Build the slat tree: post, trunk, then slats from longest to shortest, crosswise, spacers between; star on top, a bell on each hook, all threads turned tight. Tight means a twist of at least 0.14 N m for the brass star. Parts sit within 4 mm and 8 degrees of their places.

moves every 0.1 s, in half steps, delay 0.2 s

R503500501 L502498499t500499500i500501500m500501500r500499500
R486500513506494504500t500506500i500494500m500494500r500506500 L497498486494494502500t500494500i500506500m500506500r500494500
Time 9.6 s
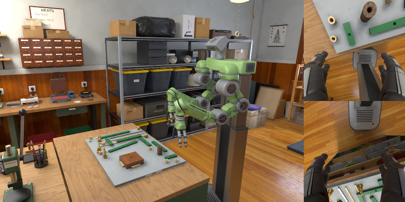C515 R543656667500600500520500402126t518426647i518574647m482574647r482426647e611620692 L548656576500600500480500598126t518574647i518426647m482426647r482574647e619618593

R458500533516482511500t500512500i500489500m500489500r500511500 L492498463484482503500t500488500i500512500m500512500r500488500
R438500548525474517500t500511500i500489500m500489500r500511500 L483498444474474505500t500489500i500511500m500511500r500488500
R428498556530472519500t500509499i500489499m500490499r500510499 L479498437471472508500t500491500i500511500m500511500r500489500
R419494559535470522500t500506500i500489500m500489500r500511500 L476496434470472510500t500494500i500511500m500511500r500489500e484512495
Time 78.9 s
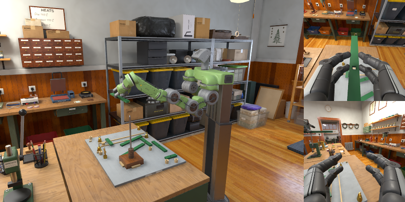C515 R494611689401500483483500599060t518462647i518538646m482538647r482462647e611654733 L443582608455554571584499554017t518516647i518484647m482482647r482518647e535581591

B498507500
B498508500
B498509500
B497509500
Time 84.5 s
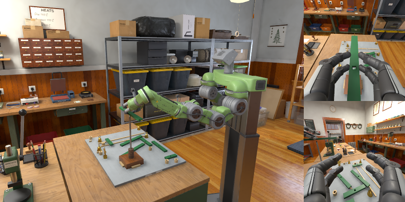C515 R521611631401500484484500599060t518462647i518538646m482538647r482462647e638654674 L467594555456554572586500552017t518516647i518484647m482482647r482518647e560591535

hold
L502500499498500501500
L503502497
L504506499
L504508501
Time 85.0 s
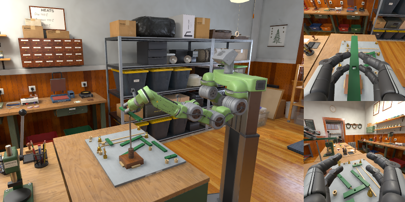C515 R521611631401500484484500599060t518462647i518538646m482538647r482462647e638654674 L466594554456554572586500552017t518516647i518484647m482482647r482518647e560591535

L504508501
L503508501
L503508501
L503508501
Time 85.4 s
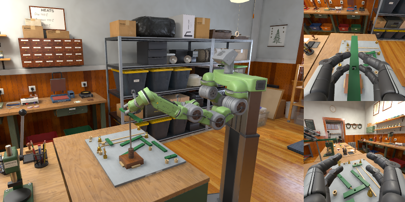C515 R521611631401500484484500599060t518462647i518538646m482538647r482462647e638654674 L467596554456554572586500552017t518516647i518484647m482482647r482518647e560593535

L503508501
L503508501
L504504501
L504500501
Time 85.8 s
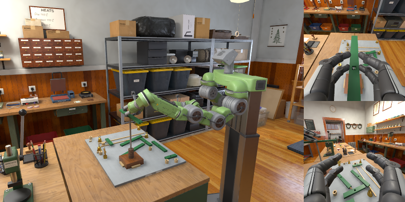C515 R521611631401500484484500599060t518462647i518538646m482538647r482462647e638654674 L467599554456554572586500552017t518516647i518484647m482482647r482518647e561594535

hold
hold
L503518501
L503540501
L502560499
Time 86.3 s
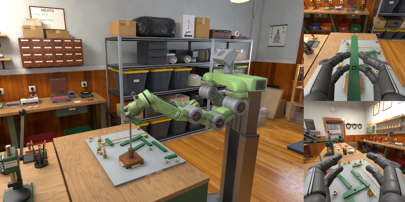C515 R521611631401500484484500599060t518462647i518538646m482538647r482462647e638654674 L467599554456554572586501552017t518516647i518484647m482482647r482518647e561595535

L502568499500502500500
L504574499
L504574499t500496499i500503500m500521491r500479491
L504572501i500504499m500510497r500490497
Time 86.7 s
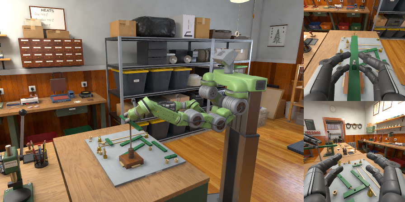C515 R521611631401500484484500599060t518462647i518538646m482538647r482462647e638654674 L467611554457554572586500551017t518516647i518484647m482482647r482518647e562602535

L504572501t500493497i500510496m500513495r500488495
L504572501t500490496i500515494m500519493r500481493
L502574499t500489495i500516493m500522491r500478491
L502574499i500510495
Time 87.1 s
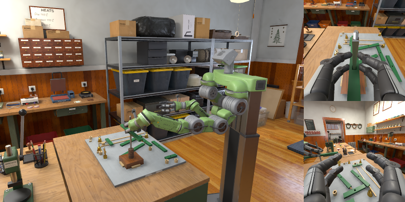C515 R521611631401500484484500599060t518462647i518538646m482538647r482462647e638654674 L467627554457554572586500551008t518512646i518488645m482482647r482519647e564612536

Re497498499 L504570499t500497498i500504498m500518493r500482493e503538501
L504562499499500498500t500504501i500494502m500508497r500492497e504530499
Re497500499 L504550499t500505502i500493503m500507498r500493498e500522500
L503538501500500500500
